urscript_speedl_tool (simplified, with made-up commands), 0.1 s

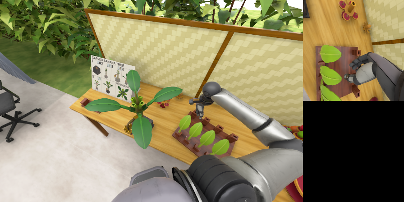R 278 516 294, 10 82 -56, 13 55 83, 25, tips 13 21 104, 17 58 106, 4 58 105, -10 58 102. Base. Camera 744, 0 79 62, 100 0 0

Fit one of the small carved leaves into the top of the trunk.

speedl(in_tool([0.099, 0.008, 0.040, 0.15, 0.19, 0.69]), a=5)
rq_move(178)
set_thumb([0.000, 0.000, 0.000])
set_index([0.000, 0.000, 0.000])
set_middle([0.000, 0.000, 0.000])
set_ring([0.000, 0.000, 0.000])
set_base([0.000, 0.000, 0.00])
